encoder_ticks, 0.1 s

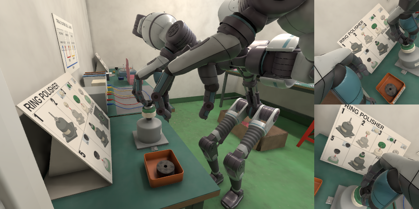R joints 149 26 -103 115 -106 94 -65, 701 5 176, 0 1 -100, 88 -47 -1, 18, tips 19 38 152, 34 72 154, 9 80 155. L joints 120 62 -64 111 88 -73 11, 731 238 231, 1 0 -100, -79 62 -1, 64, tips 21 -16 153, 30 -100 155, 6 -100 155. Torso joints 282. Camera 956 474 373, -49 -79 -37, -85 53 1
3739,2349,873,3354,839,3115,1304,18,19,38,152,34,72,154,9,80,155,3415,2749,1317,3309,3045,1213,2173,64,21,-16,153,30,-100,155,6,-100,155,282

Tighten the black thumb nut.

3746,2313,863,3322,890,3187,1427,0,26,64,143,31,62,149,8,60,147,3417,2748,1317,3313,3043,1212,2178,64,21,-16,153,30,-99,155,6,-100,155,282
